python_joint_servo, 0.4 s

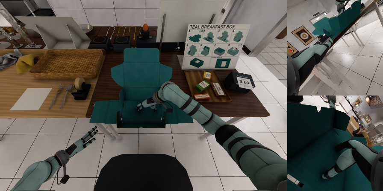R joints 39 26 -39 98 89 -86 -16, 419 -17 793, 1 3 -100, -1 100 3, 81, tips 13 -11 102, 18 89 104, 3 90 105. L joints -37 43 -4 119 112 -25 -66, 248 283 736, 28 -34 -90, -81 41 -41, 23, tips 46 -87 63, 22 -118 85, 4 -129 86. Torso joints 236. Base. Head 0 47. Camera 137 1 1350, 57 0 -82, 0 -100 0
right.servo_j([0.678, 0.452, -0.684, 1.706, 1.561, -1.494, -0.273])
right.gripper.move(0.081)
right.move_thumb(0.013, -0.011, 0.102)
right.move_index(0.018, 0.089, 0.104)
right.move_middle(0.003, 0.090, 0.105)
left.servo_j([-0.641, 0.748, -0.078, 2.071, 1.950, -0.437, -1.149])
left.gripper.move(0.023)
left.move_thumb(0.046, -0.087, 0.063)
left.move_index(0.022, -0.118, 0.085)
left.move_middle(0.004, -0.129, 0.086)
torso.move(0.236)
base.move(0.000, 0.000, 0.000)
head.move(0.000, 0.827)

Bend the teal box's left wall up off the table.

right.servo_j([0.664, 0.444, -0.684, 1.687, 1.554, -1.479, -0.299])
right.gripper.move(0.073)
right.move_thumb(0.015, -0.006, 0.104)
right.move_middle(0.003, 0.088, 0.106)
left.servo_j([-0.562, 0.645, -0.114, 2.020, 1.800, -0.330, -1.240])
left.gripper.move(0.024)
left.move_index(0.023, -0.120, 0.081)
torso.move(0.237)
